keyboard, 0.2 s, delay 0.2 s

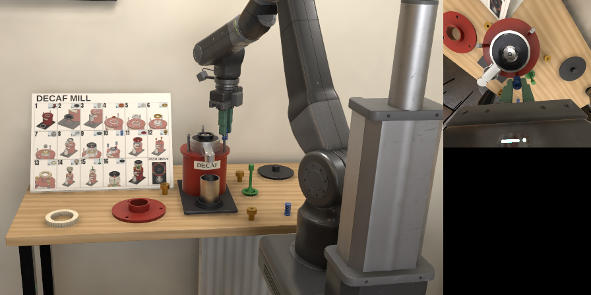R 25 446 1505, 0 100 0, 50 0 86, 17. Base. Camera 652, 1 32 95, 100 -3 0

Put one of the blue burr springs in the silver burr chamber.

> f13 x7
